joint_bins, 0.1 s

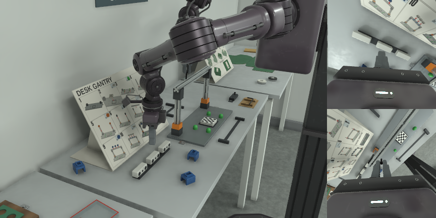R joints 119 3 -111 102 -65 24 -124, 398 49 1058, 0 0 -100, -74 -68 0, 8. L joints 77 69 -102 108 -68 -11 147, 396 327 872, 0 -1 -100, 34 -94 0, 0. Torso joints 797. Base. Camera -75 1174 1399, 42 -82 -39, -89 -46 2

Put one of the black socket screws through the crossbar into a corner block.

129 120 126 119 131 131 112 0 128 128 128 128 128 128 128 0 128 128 128 128
